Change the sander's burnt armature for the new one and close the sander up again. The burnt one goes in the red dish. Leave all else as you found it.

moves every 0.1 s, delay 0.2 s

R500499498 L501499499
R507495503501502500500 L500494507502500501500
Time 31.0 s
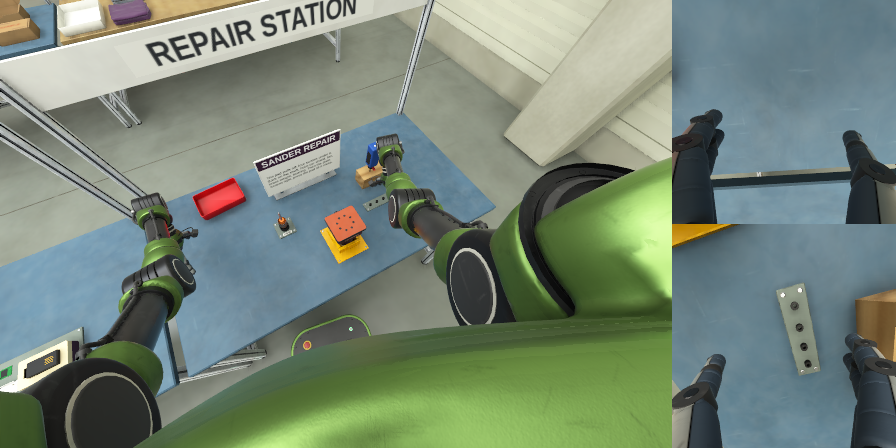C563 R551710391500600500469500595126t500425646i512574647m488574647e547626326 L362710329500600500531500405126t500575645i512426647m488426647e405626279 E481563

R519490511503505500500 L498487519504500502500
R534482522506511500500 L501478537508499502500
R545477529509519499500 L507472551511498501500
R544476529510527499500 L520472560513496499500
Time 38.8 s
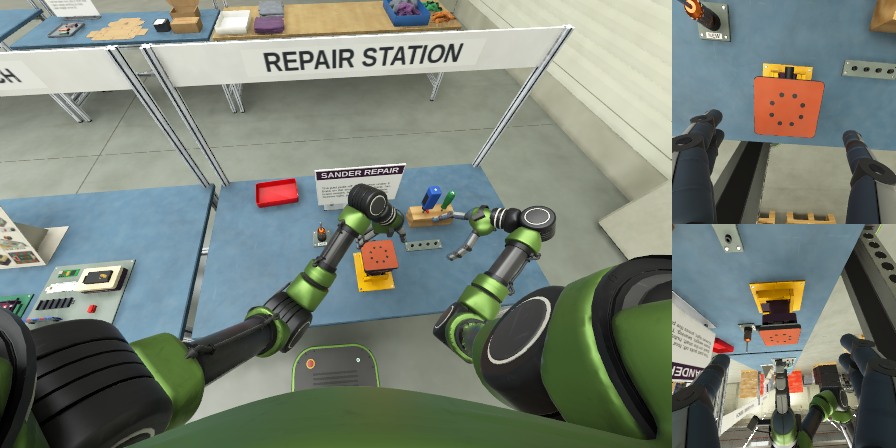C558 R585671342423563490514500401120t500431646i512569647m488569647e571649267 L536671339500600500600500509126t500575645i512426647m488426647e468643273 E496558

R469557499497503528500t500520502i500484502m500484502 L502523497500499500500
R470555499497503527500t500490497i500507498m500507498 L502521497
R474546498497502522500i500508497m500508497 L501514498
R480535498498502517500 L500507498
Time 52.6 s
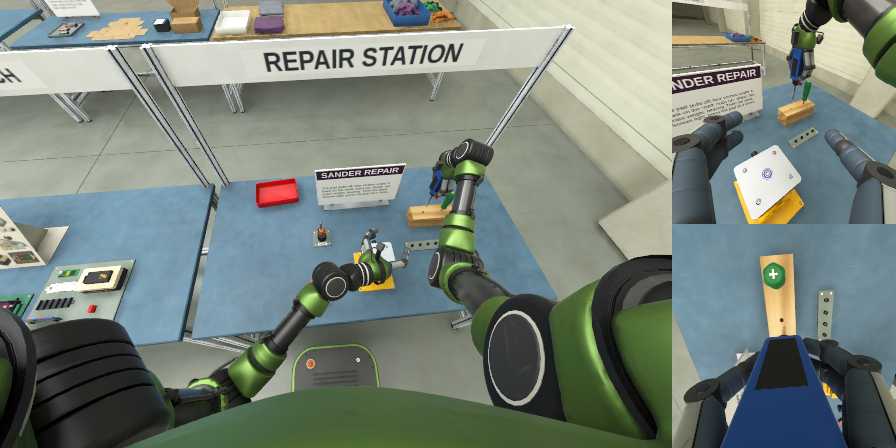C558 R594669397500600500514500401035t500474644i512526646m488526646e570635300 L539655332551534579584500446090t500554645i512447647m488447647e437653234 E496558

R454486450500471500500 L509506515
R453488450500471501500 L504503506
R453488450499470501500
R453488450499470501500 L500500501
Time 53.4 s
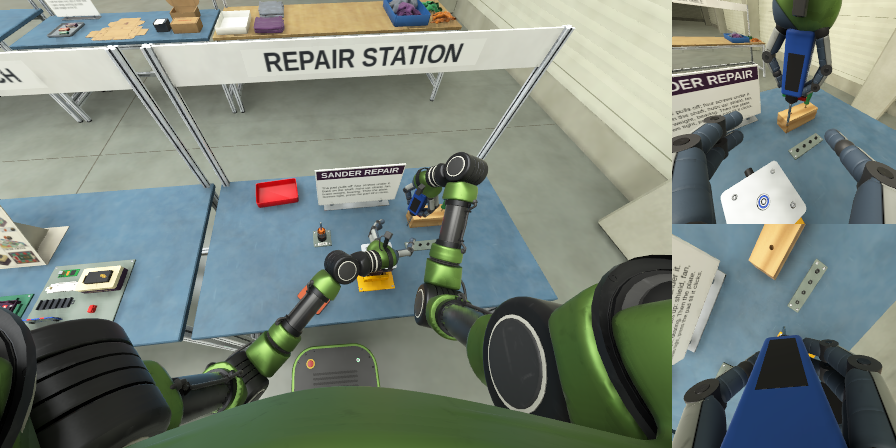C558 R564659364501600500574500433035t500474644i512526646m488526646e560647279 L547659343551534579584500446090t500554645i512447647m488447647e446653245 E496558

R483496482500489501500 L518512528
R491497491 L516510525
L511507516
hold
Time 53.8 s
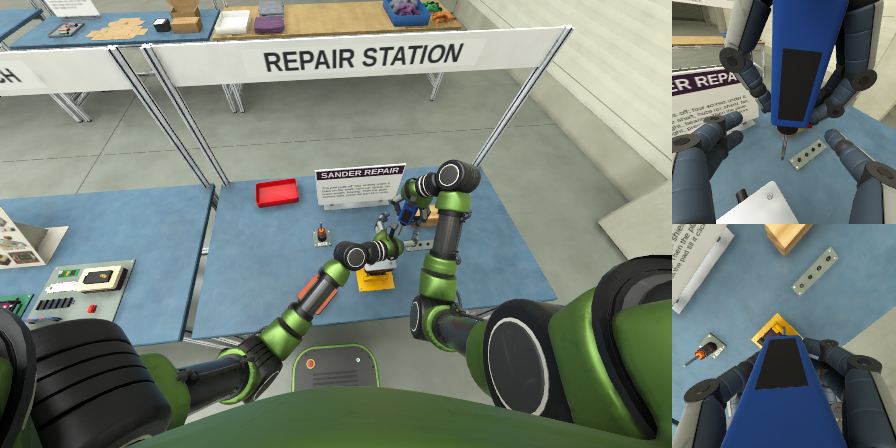C558 R556658356500600501584500445035t500474644i512526646m488526646e558649275 L552663352551534579584500446090t500554645i512447647m488447647e452652251 E496558

hold
R499498498
hold
hold
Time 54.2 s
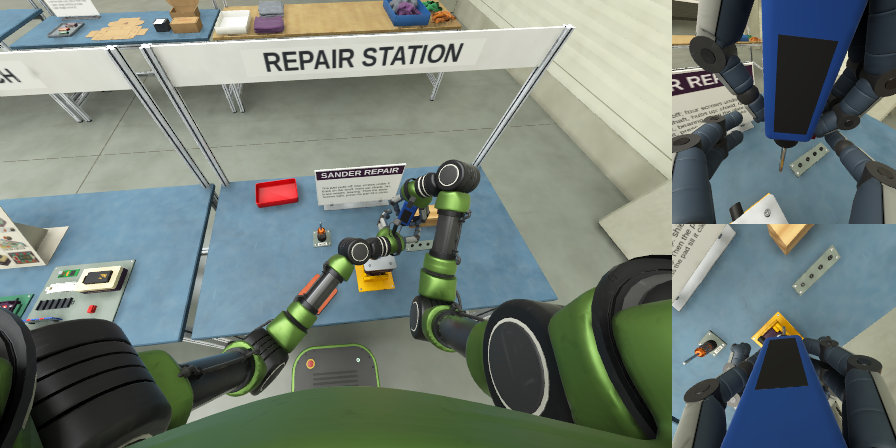C558 R556657356500600500584500446035t500474644i512526646m488526646e557649275 L554665355551534579584500446090t500554645i512447647m488447647e455651254 E496558

L499499499
hold
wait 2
L494498502
L489498505
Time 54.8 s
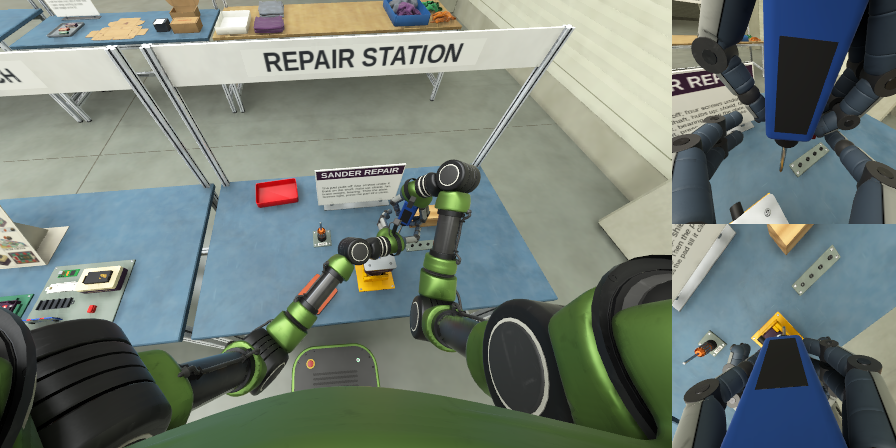C558 R556657356500600500584500446035t500474644i512526646m488526646e557649275 L554665355551534579584500446090t500554645i512447647m488447647e455651255 E496558

L487499507
L488499506
L492499503
Lt500498501
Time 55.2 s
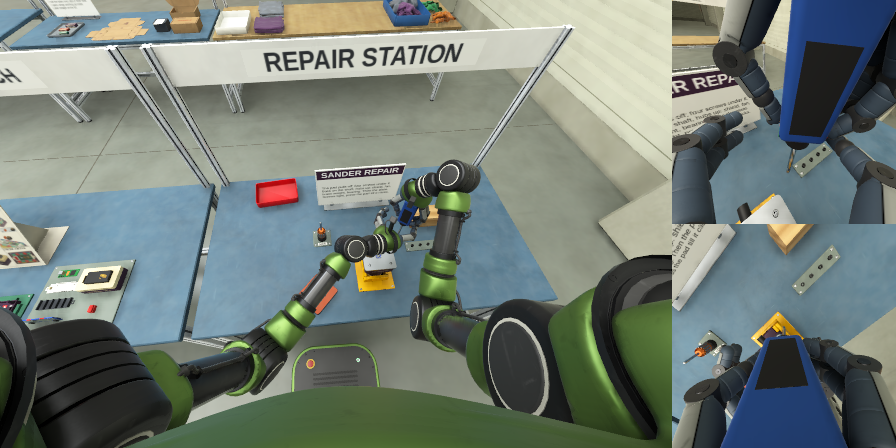C558 R556657356500600500584500446035t500474644i512526646m488526646e557649275 L551665357551534579584500446092t500556645i512447647m488447647e454651255 E496558

L497499500t500496501
Lt500495501
Lt500498500
L500499498
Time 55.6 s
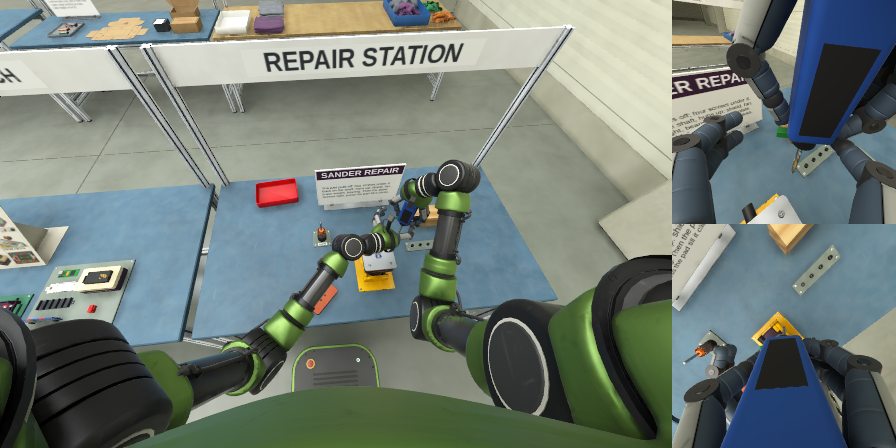C558 R556657356500600500584500446035t500474644i512526646m488526646e557649275 L550665358551534579584500446089t500554646i512447647m488447647e454651255 E496558

L505499494
L509498489
L504494481t500501500
L494490474
L484487468
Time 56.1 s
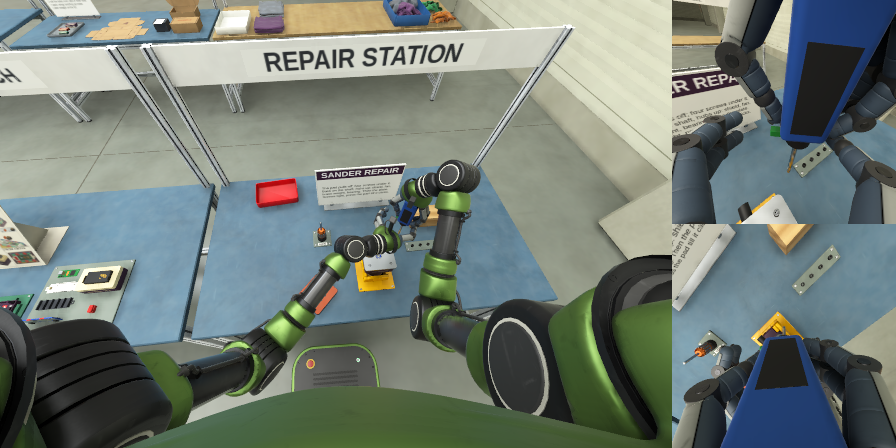C558 R556657356500600500584500446035t500474644i512526646m488526646e557649275 L552664355551534579584500446089t500554646i512447647m488447647e454651254 E496558

R498498496 L479485466
R494499487 L480486468500500500500
R491500477 L482489474499500500500t500504500i500495500m500495500
R488501467 L482495483495498501500t500512500i500487500m500487500
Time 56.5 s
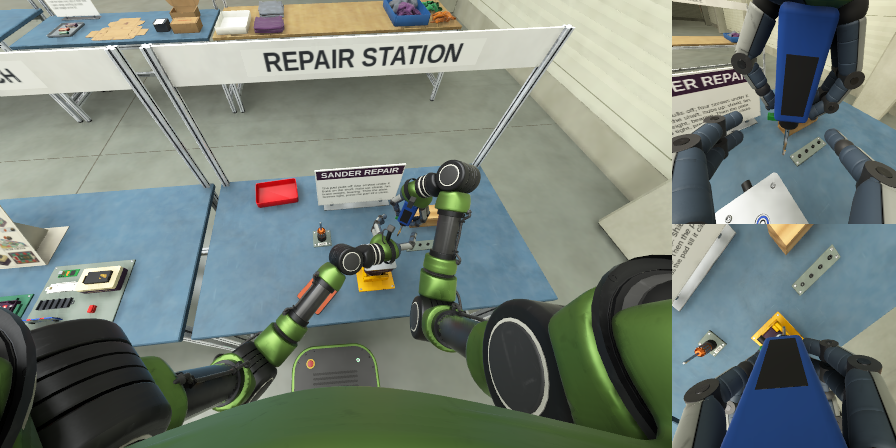C558 R556657356500600500584500446035t500474644i512526646m488526646e557649275 L547660346551534579584500446090t500554646i512447647m488447647e449652248 E496558

R487501462499500499500 L479502490490495502500t500517500i500483500m500483500
R486501460 L473508494483492504500
R486501460 L467511495479489505500
R487501463 L463512495476488506500i500498500m500498500
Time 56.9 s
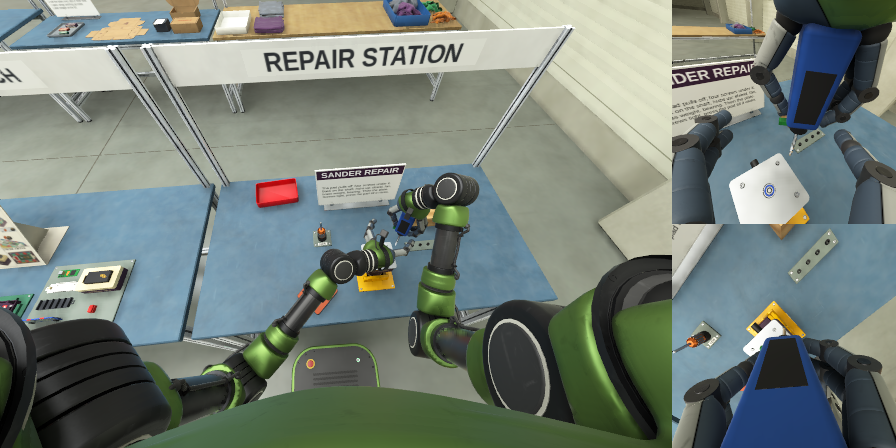C558 R552658345501600500584499446035t500474644i512526646m488526646e556651267 L541659341548540578586498449119t500568646i512433647m488433647e444653242 E496558

R488501466 L460513497475487506500
R492500475 L459514500475485507500t500486506
R496499484498500500500 L459515503475484507500t500477511
L458515505475482508500t500468515
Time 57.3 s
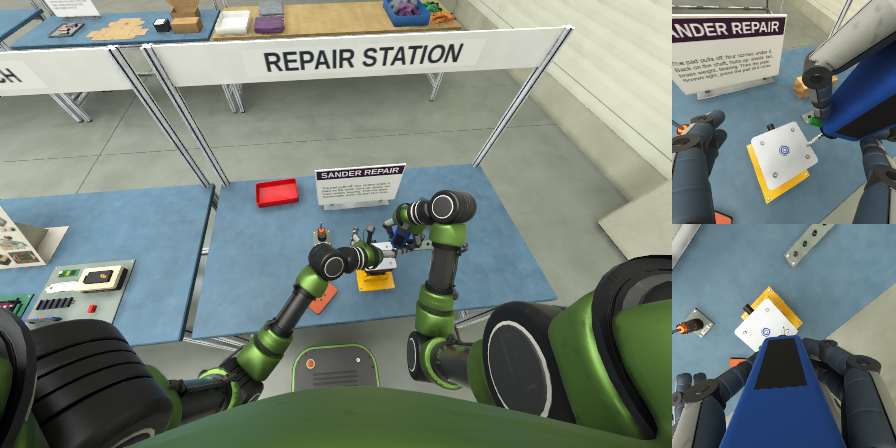C558 R547659334501600501584500446035t500472644i512524646m488524646e553653254 L528665337536567565591490460126t500594634i512429647m488429647e442653240 E496558

R504500493 L456516505474482508500t500459519
L457516505474482508500t500458517
Ri500468485m500468485 L461515498474484507500t500495502
L461515495474486507500t500510497
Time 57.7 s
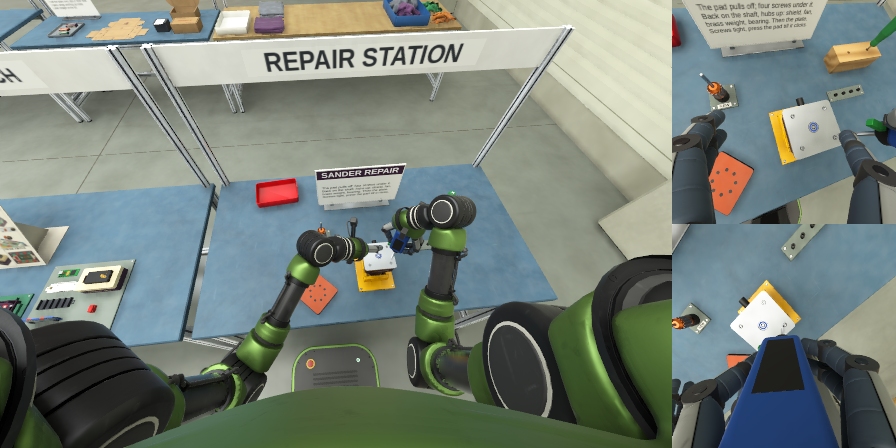C558 R548659332501600500584499446035t500472644i512524646m488524646e553653253 L515670337521584550597489477119t500565648i512429647m488429647e444653243 E496558

R499498499 L461514495475486506500t500514496
L461514495475487506500
L462513496476488506500
L468512497479490505500
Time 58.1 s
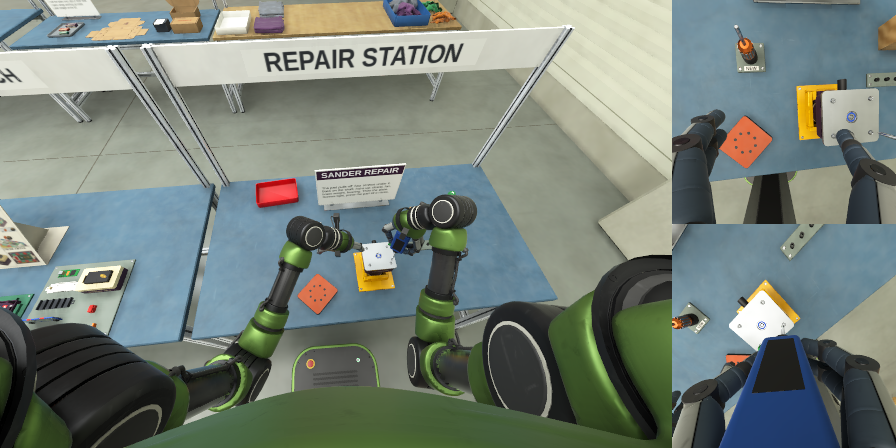C558 R548659332501600499584499446035t500472644i512524646m488524646e553653253 L500676336507598521600494499125t500571646i512429647m488429647e446652250 E496558

L476509498484493504500
L486505498491496503500
hold
hold
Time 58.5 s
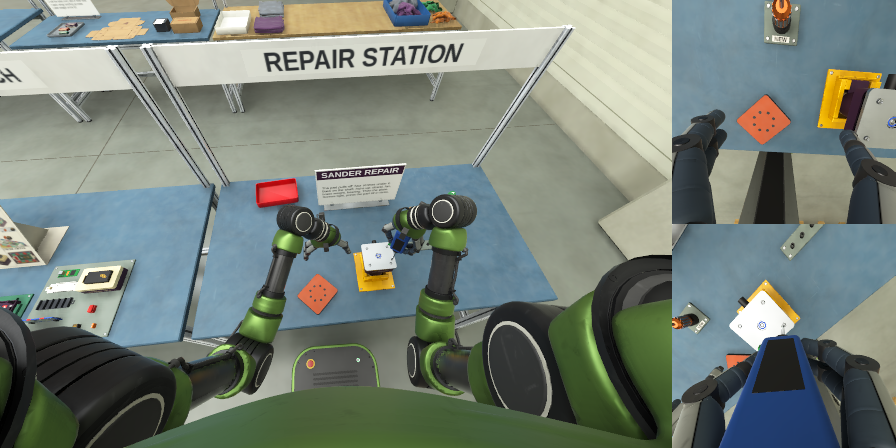C558 R548659332501600499584499446035t500472644i512524646m488524646e553653253 L491680334500600500600499509126t500572646i512429647m488429647e447652255 E496558

hold
hold
hold
hold
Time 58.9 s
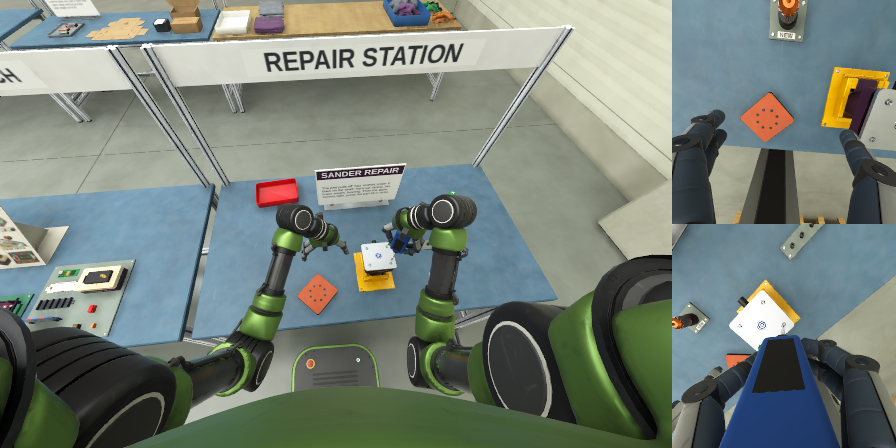C558 R548659332501600499584499446035t500472644i512524646m488524646e553653253 L490680334500600500600501509126t500572646i512429647m488429647e447652255 E496558

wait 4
L500500498
hold
hold
R500502498499500501500
R501505497
R501508497499500501500
R501508498
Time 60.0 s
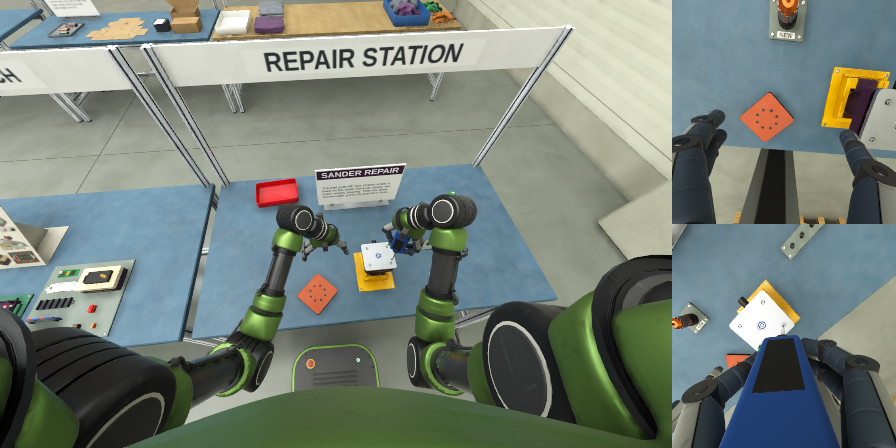C558 R548660332500600498584499446035t500472644i512524646m488524646e553653252 L490680334500600500600501509126t500572646i512429647m488429647e447652255 E496558

R500508498
R500508498
hold
hold
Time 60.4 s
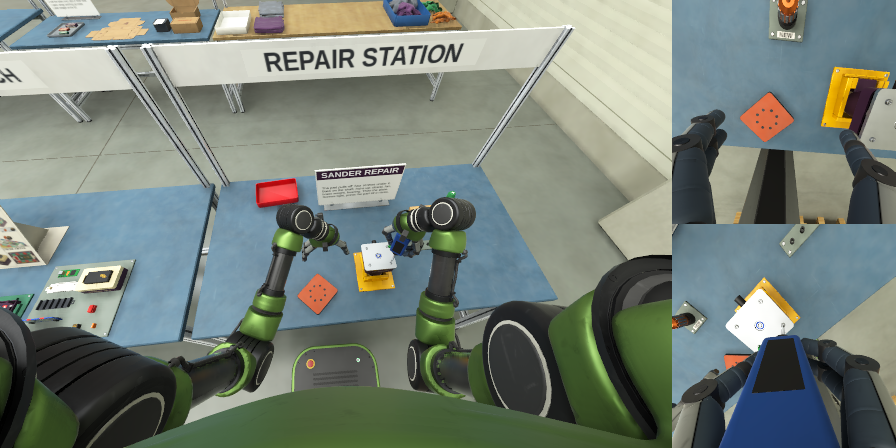C558 R548663331500600498584499446035t500472644i512524646m488524646e553653251 L490680334500600500600501509126t500572646i512429647m488429647e447652255 E496558

hold
hold
hold
hold
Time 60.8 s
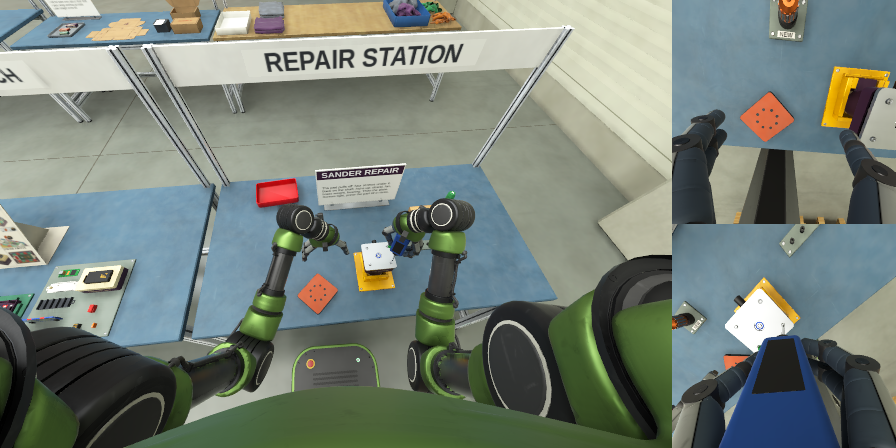C558 R548663332500600498584499446035t500473644i512525646m488525646e553653251 L490680335500600500600500509126t500572646i512429647m488429647e447652256 E496558

hold
hold
hold
R500504499
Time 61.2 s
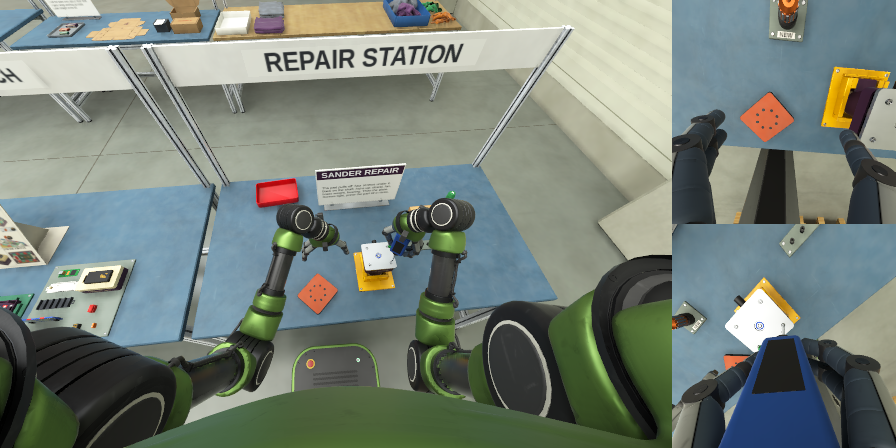C558 R548663332500600498584499446035t500473644i512525645m488525646e553653251 L490680335500600500600500509126t500572646i512429647m488429647e447652255 E496558

hold
hold
hold
hold
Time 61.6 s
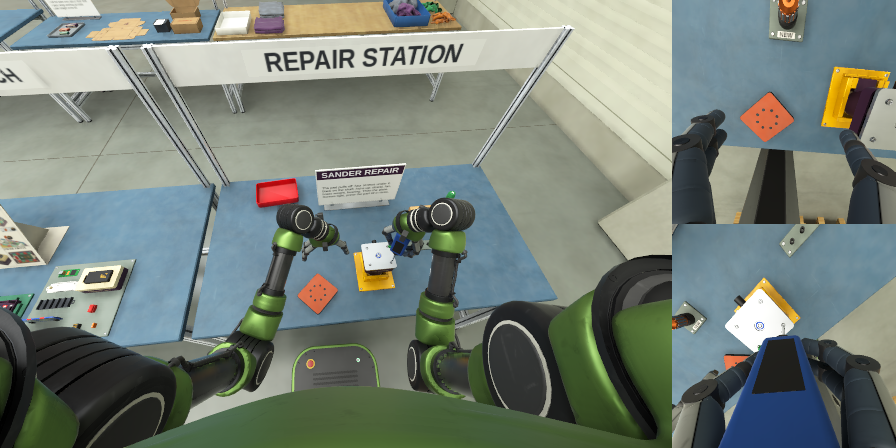C558 R548663332500600498584499446035t500473644i512525645m488525646e553653251 L490680335500600500600500509126t500572646i512429647m488429647e447652256 E496558

hold
R500504499
hold
hold
